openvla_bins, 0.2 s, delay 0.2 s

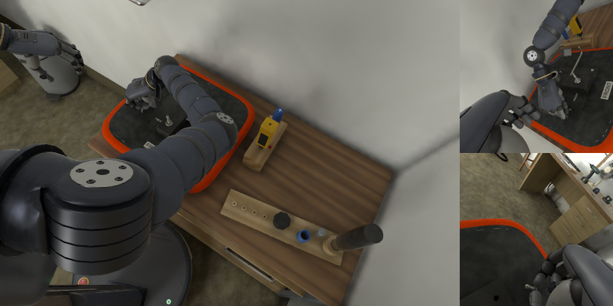R -300 -153 956, -9 42 90, -100 -7 -7, 0, tips 17 35 106, 19 55 108, 7 45 65, -10 42 58, -22 41 52. L -439 -211 737, 4 39 92, -93 35 -11, 61, tips 15 -9 125, 21 -85 126, 4 -85 125, -12 -86 122, -27 -88 109. Base. Camera 902, 6 -43 -90

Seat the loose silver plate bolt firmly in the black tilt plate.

132 130 125 132 148 146 0 128 128 128 128 128 128 128 128 128 128 128 128 128 128 128 128 128 128 128 128 128 162 128 128 128 128 128 128 128 128 128 128 128 128 128 128 128 128 128 128
